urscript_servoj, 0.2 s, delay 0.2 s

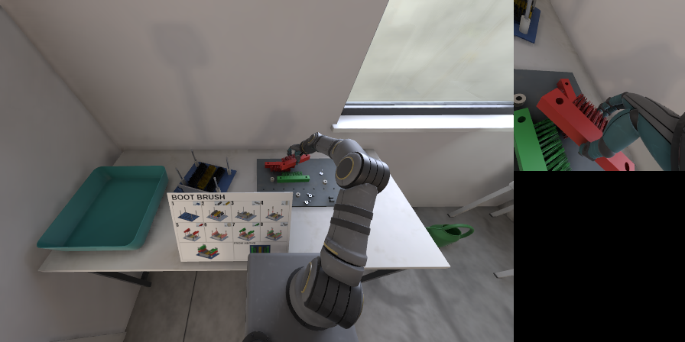R joints 25 52 24 75 10 26 -48, 639 -32 109, 0 -1 -100, 91 42 0, 53, tips 12 7 105, 20 72 106, 5 72 105. Torso joints 581. Base. Head 0 50. Camera 17 158 749, 64 0 -77, 0 -100 0
servoj([0.4443, 0.9106, 0.4134, 1.3085, 0.1695, 0.4541, -0.8401])
rq_move(88)
set_thumb([0.012, 0.007, 0.105])
set_index([0.020, 0.072, 0.106])
set_middle([0.005, 0.072, 0.105])
set_torso([0.581])
set_base([0.000, 0.000, 0.0000])
set_head([-0.0004, 0.8714])

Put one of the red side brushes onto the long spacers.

servoj([0.3204, 0.8240, 0.4974, 1.3984, 0.1388, 0.4943, -0.8614])
rq_move(134)
set_thumb([0.013, 0.017, 0.104])
set_index([0.020, 0.068, 0.106])
set_middle([0.005, 0.066, 0.105])
